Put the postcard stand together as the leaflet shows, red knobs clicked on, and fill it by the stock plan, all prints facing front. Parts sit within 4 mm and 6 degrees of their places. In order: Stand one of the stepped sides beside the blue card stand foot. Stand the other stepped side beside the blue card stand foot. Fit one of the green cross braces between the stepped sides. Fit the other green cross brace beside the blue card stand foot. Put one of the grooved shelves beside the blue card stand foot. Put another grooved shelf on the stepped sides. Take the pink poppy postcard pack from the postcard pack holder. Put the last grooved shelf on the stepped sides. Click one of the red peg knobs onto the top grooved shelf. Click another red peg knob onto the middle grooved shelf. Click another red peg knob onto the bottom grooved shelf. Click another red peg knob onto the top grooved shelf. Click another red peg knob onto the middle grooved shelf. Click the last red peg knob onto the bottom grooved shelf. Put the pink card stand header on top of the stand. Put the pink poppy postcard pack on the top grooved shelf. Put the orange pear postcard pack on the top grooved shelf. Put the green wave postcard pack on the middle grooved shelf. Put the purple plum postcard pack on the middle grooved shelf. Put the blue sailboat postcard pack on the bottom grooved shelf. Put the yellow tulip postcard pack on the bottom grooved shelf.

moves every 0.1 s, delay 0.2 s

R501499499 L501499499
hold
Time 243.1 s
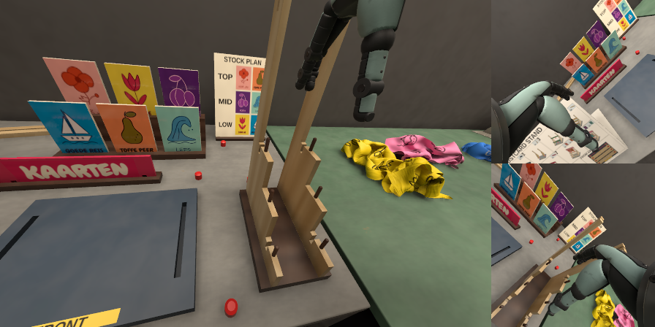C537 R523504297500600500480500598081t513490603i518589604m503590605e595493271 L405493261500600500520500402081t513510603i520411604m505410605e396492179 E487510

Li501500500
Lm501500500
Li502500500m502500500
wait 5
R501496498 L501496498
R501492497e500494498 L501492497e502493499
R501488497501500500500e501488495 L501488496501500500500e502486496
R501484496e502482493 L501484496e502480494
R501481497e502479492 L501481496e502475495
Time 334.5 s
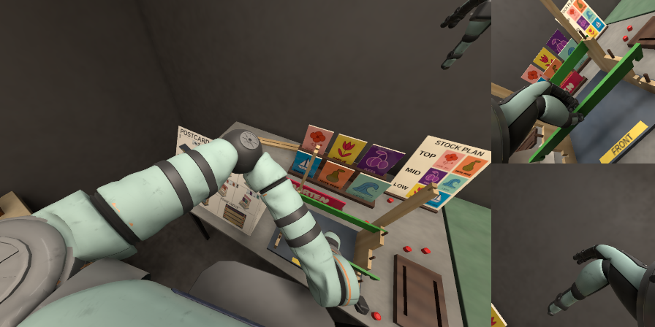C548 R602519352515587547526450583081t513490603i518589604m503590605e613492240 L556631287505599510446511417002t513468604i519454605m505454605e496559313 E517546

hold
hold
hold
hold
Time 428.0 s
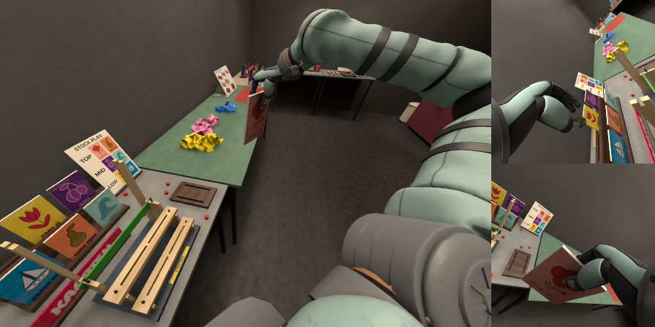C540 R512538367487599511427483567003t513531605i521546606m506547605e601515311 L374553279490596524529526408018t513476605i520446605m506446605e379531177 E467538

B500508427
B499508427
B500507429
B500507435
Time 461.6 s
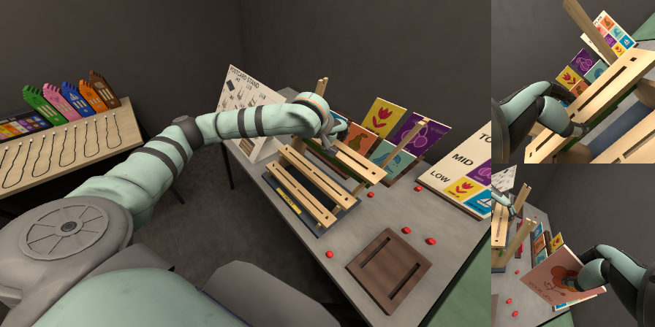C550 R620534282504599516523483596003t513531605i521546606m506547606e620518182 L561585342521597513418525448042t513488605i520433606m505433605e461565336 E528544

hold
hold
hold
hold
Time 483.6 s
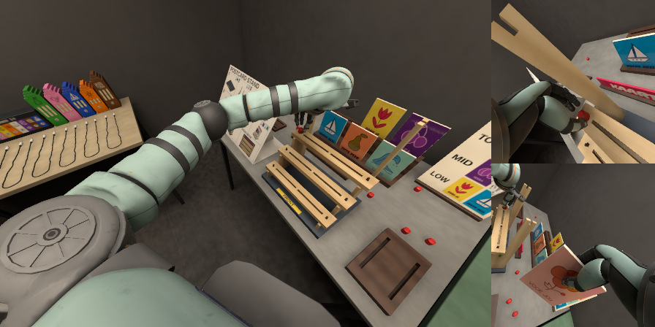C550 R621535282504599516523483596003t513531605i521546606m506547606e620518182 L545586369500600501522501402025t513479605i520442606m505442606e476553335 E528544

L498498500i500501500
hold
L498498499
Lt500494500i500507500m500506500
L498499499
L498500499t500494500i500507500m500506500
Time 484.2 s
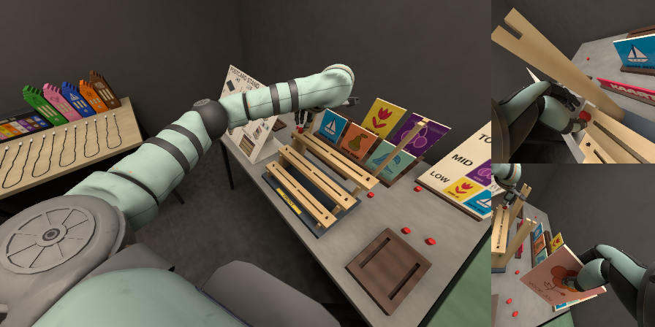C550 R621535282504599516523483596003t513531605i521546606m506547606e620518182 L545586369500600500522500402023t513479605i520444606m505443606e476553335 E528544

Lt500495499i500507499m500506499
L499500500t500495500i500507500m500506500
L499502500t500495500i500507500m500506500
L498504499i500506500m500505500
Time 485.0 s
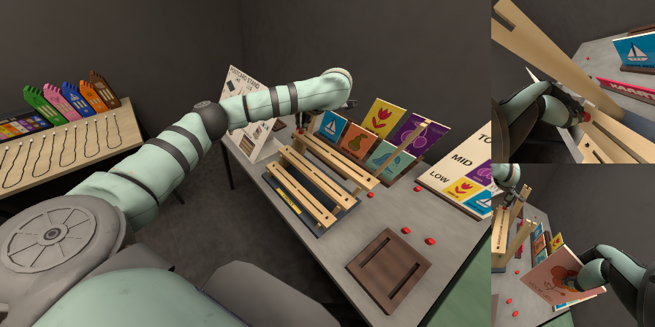C550 R621534282504599517523483596003t513531605i521546606m506547606e620518183 L545588370500600501522501402001t513470605i521458606m505454606e477554335 E528544

Lt501492497i498505498m500506498
L499507500
L499501500i498505498
L499498500
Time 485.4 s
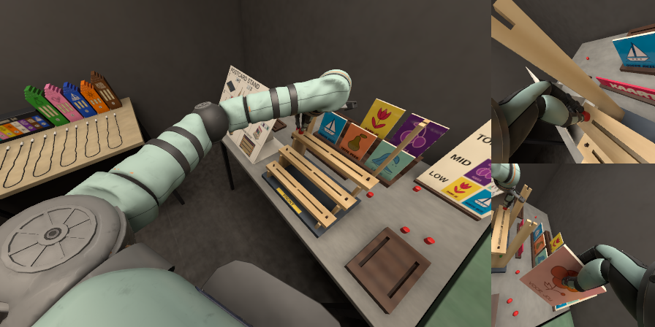C549 R621535283504599516523483596003t513531605i521546606m506547606e621518184 L545588370500600501522501402001t513469605i521458606m506454605e477554336 E528544

hold
L498499498
L498499498
hold
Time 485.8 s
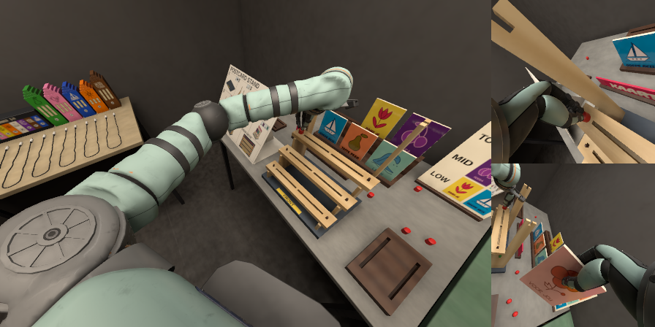C550 R621534282504599516523483596003t513531605i521546606m506547606e620518182 L545587369500600500522500402000t513467604i520460605m505457605e477554335 E528544

L498495499t501496499i500501500m499500500
L498486499t500502500i501495501m500494501
L499481499t500510501i501488501m500488502
L498481499t500512501i501486501m501487501
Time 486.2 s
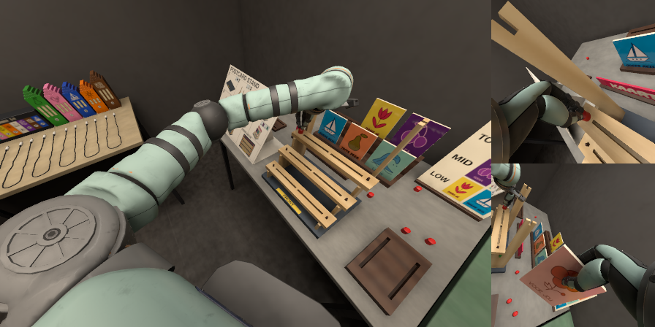C550 R621534282504599516523483596003t513531605i521546606m506547606e620518182 L545585369500600500522500402000t513466604i520458606m505457604e476552335 E528544

L498485499i500487499
Li499492499m500495500
hold
hold
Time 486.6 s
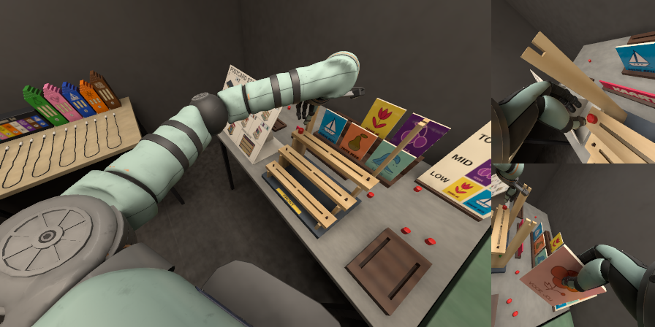C550 R621534282504599516523483596003t513531605i521546606m506547606e620518182 L545580369500600500522500402020t513477605i520444605m506444605e477549335 E528544

hold
L492486502498503499500
L485472505497505498500
L477465506497507498500
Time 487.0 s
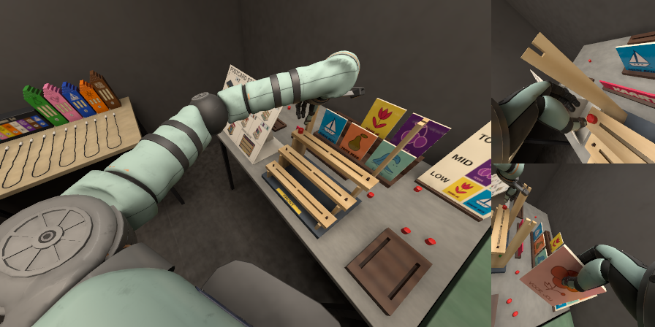C550 R620535282503599516523483596003t513531605i521546606m506547606e620518182 L544577370501600499520499402022t513478605i520443605m505443605e475548335 E528544

L472461507497508499500
L473463511499509500500
L479470514502510500500
L490488513503509501500
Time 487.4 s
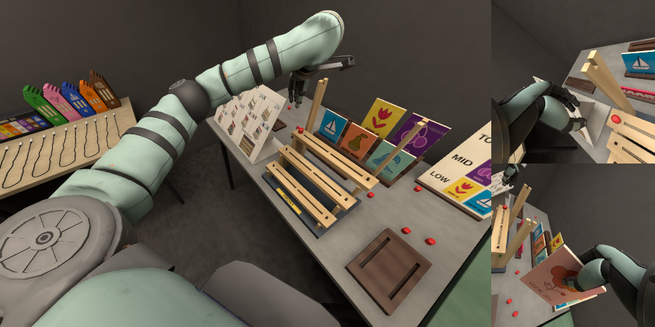C550 R621534282504599516523483596003t513531605i521546606m506547606e620518182 L534562374502600496508496400022t513478605i520443605m505443605e465541338 E528544

L498504510504506502500
L501507506503503501500
L500502501
hold
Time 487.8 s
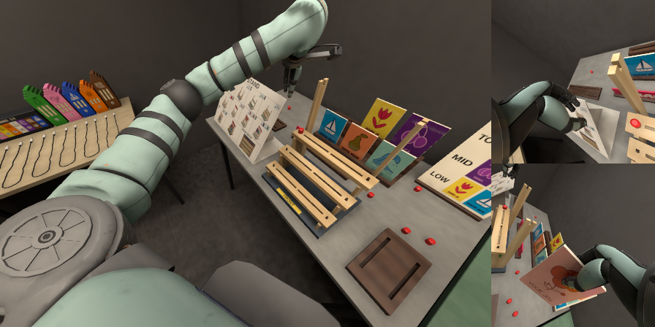C550 R621535282503599516523483596003t513531605i521546606m506547606e620518182 L532561379500600500498500400022t513478605i520443605m505443605e463543339 E528544

hold
hold
hold
B500502499
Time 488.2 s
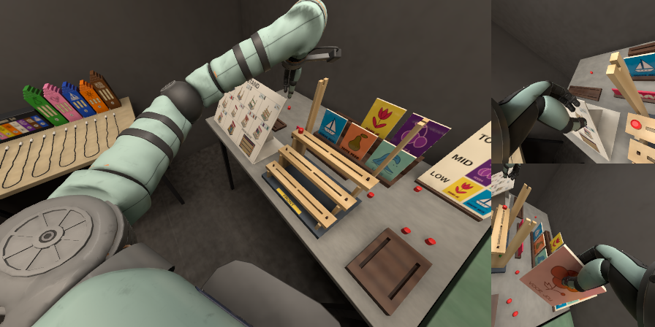C550 R621534282504599516523483596003t513531605i521546606m506547606e620518182 L532561379500600500498500400022t513478605i520443605m505443605e463543339 E528544

B502506495
B503513490
B505520485
B507527480
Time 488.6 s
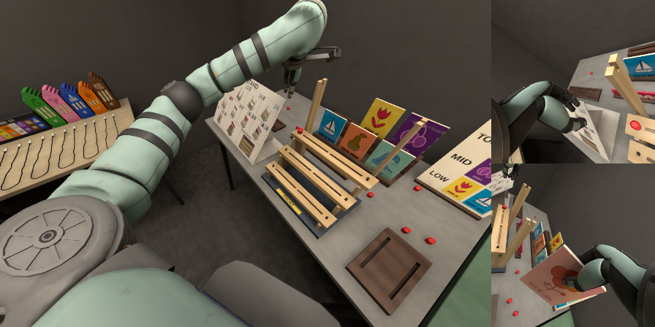C549 R620535282503599517523483596003t513531605i521546606m506547606e619518183 L532561379500600501498501400022t513478605i520443605m505443605e462544340 E528544

B509533476
B510539472
B512545467
B513549463
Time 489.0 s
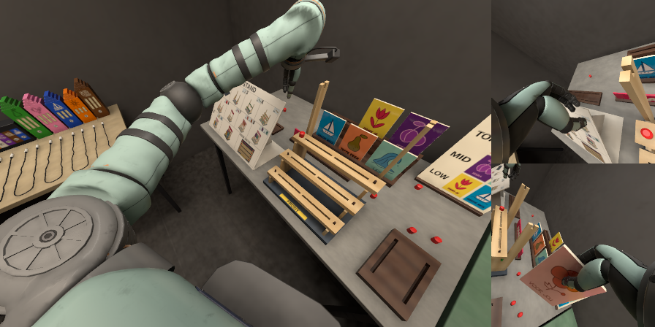C550 R620535282504599516523483596003t513531605i521546606m506547606e620518183 L531561379500600500498500400022t513478605i520443605m505443605e462544339 E528544

B515553460
B516558457
B517561454
B518563453
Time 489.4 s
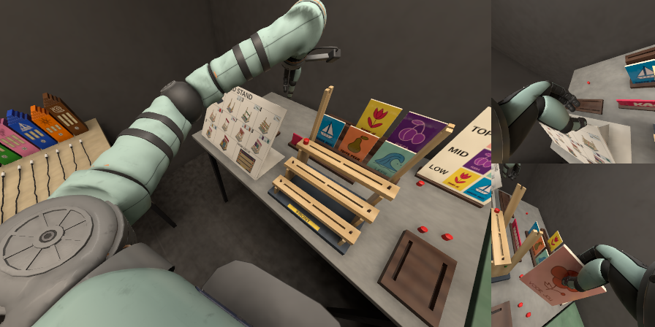C550 R620535282503599517523483596003t513531605i521546606m506547606e620518183 L532561379500600501498501400022t513478605i520443605m505443605e462544340 E528544

B519566451
B520568449
B520568449
B519567450
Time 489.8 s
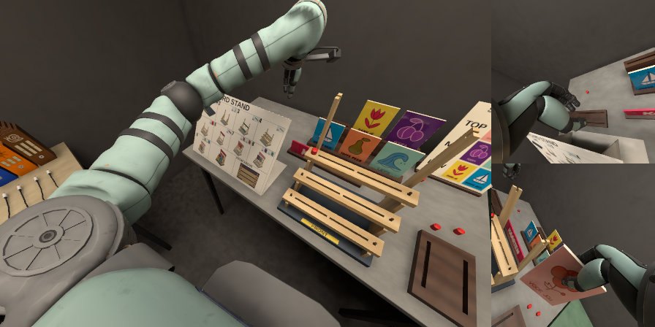C550 R621535282504599517523483596003t513531605i521546606m506547606e620518183 L532561379500600501498501400022t513478605i520443605m505443605e463544339 E528544

B519567450
B519566451
B518563453
B517560455
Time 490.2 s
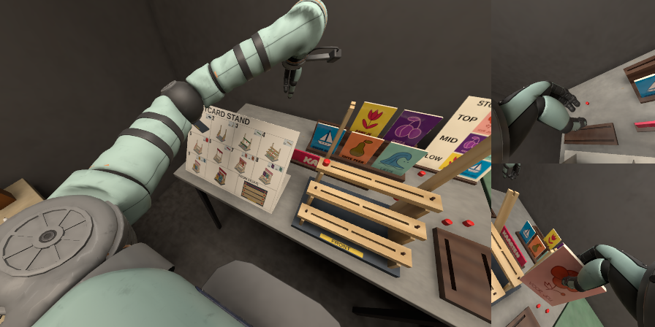C550 R621534282504599516523483596003t513531605i521546606m506547606e621518183 L532561379500600500498500400022t513478605i520443605m505443605e463544339 E528544

B516557457
B515553460
B513548464
B512543468
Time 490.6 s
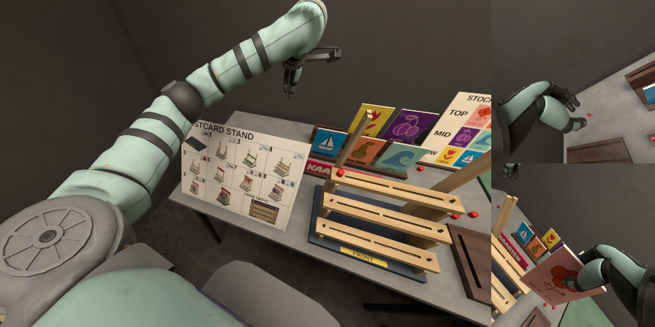C550 R621534282504599516523483596003t513531605i521546606m506547606e621518182 L532561379501600500498500400022t513478605i520443605m505443605e464543338 E528544

B510538472
B508532476
B506526481
B505520486
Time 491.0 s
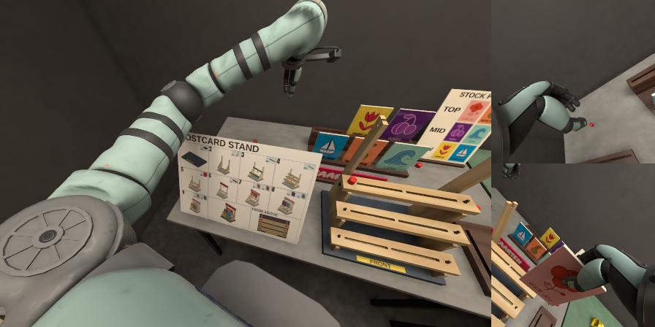C550 R621534282504599516523483596003t513531605i521546606m506547606e621518182 L532561379501600500498500400022t513478605i520443605m505443605e464543338 E528544

B503512491
B502505496
hold
hold
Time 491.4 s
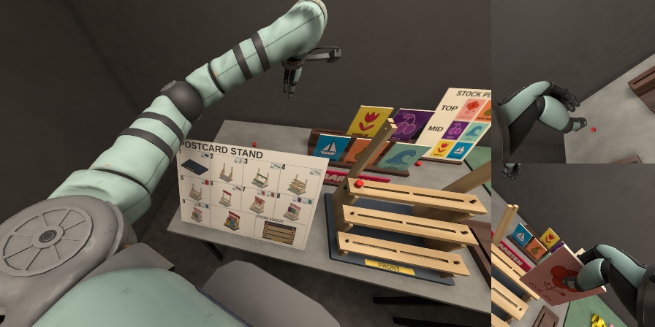C550 R621534282504599516523483596003t513531605i521546606m506547606e621518181 L532561378501600500498500400022t513478605i520443605m505443605e464543338 E528544

hold
hold
hold
hold
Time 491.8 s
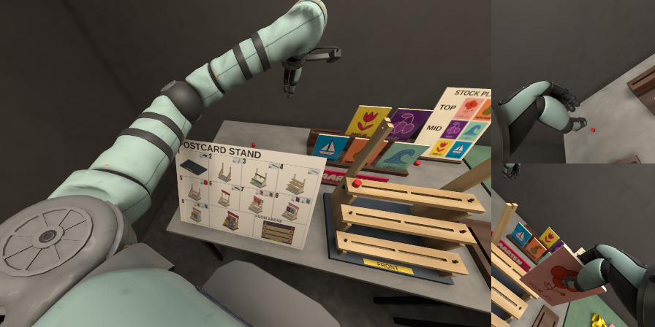C550 R621535282503599516523483596003t513531605i521546606m506547606e620518182 L532561379500600501498501400022t513478605i520443605m505443605e463544339 E528544

hold
hold
hold
Le496490500
